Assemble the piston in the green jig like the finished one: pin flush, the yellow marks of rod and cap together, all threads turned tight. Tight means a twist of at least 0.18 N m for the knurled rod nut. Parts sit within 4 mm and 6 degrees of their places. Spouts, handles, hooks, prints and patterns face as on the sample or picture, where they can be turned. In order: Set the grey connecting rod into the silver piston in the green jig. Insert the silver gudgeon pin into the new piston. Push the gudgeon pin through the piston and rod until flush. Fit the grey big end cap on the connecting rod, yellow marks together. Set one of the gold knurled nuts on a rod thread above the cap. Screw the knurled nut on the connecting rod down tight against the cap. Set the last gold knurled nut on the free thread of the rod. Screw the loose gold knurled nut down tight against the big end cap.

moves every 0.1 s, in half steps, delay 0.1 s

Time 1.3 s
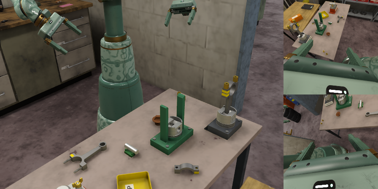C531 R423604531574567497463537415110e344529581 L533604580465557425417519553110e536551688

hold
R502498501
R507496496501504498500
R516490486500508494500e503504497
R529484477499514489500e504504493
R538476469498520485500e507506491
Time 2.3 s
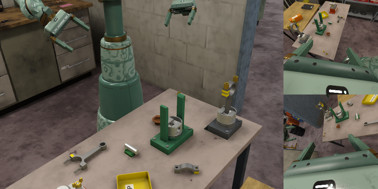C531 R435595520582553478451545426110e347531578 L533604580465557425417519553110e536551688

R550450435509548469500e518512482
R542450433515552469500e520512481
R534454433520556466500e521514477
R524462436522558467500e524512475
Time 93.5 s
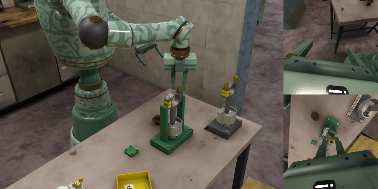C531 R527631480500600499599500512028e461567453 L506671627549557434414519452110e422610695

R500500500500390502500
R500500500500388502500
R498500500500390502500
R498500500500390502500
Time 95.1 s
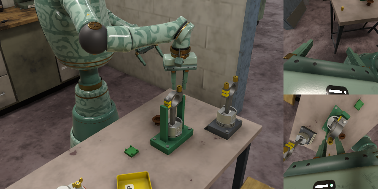C531 R527632480500600499404500474028e460572454 L506671627549557434414519452110e422610695

R500498500500390502500
R500498500500390500500
R500500500500392500500
R500500500500390500500
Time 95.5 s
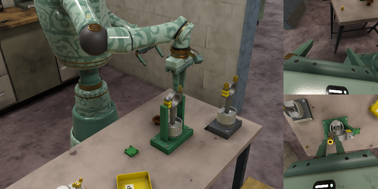C531 R527631480500600499454499411028e460573454 L506671627549557434414519452110e422610695

R500500500500390502500e497514505
R498498500500390502500
R498500500502396502500
R500500500502434500500
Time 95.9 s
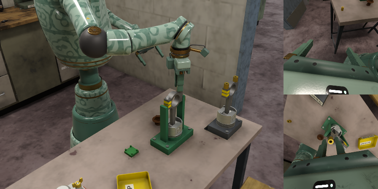C531 R527631480500600499532499405028e460575455 L506671627549557434414519452110e422610695

R500500500500478500500
hold
hold
R500498500500500500473
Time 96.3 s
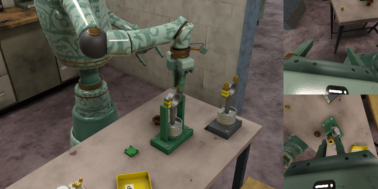C531 R527632480500600499541499409028e460576455 L506671627549557434414519452110e422610695

hold
hold
R500500500
R500500500500508500500
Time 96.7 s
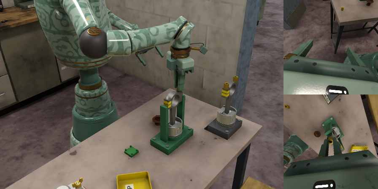C531 R527631480500600499542499409016e460576455 L506671627549557434414519452110e422610695

R500500500500546498500
R500500500500588498500
R500500500500606498500
R500500500500608500500
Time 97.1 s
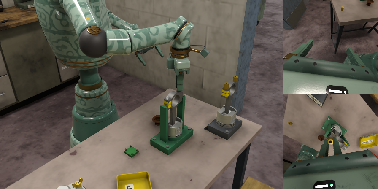C531 R527631480501600499489499401016e460574454 L506671627549557434414519452110e422610695

R500500500500610500500
R500500500500610498500
R498500500500610498500
R498500500500610500500
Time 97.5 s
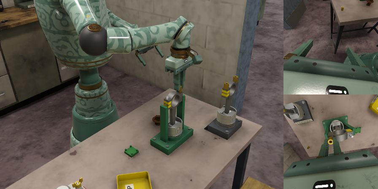C531 R527631480500600499426500432016e460573454 L506671627549557434414519452110e422610695

R500500500500610500500
R500500500500610500500
R498500498500610500500
R498500498500610500500
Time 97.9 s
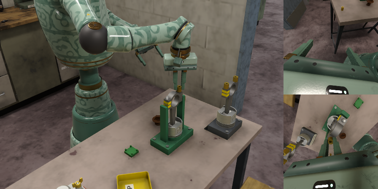C531 R528631480500600499402501518016e460571453 L506671627549557434414519452110e422610695

R498500500498610500500
R500500500498610500500
R500500500500612500500
R500500500500610498500
